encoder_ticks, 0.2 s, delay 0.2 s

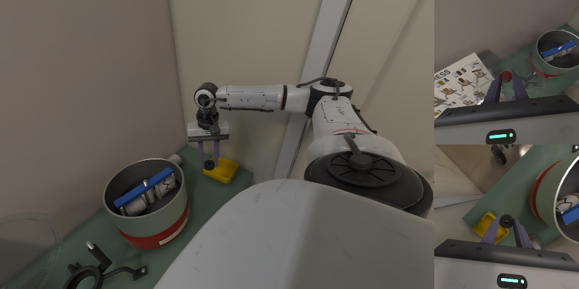R joints 73 84 -77 103 -92 87 -110, 388 -469 150, 0 1 -100, 78 62 0, 37. L joints 76 29 -57 124 -119 100 56, 471 46 317, 54 -26 -80, -43 -90 0, 28. Torso joints 393. Base. Camera 115 -75 596, 42 -68 -60, -86 -52 0
2875,3009,1176,3223,1000,3034,800,37,2917,2378,1397,3459,689,3186,2685,28,393,0,0,2048

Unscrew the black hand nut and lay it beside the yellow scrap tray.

2796,2971,1070,3176,945,2851,905,28,2915,2379,1396,3460,687,3185,2686,0,394,0,0,2048
